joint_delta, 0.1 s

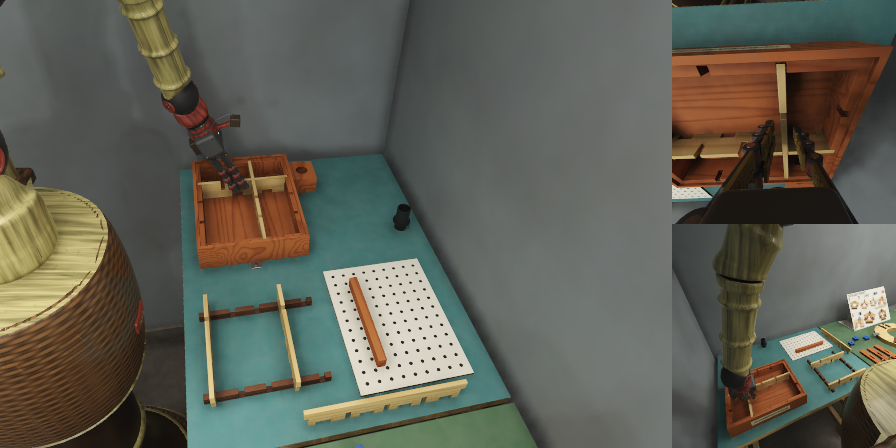R joints -63 28 46 87 102 -20 131, 374 466 923, 40 5 -91, -11 99 0, 30. Torso joints 410. Base. Camera 432 -581 1743, 15 72 -68, 99 -14 8

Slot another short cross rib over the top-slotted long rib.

R498478448556549489437500 B500500500
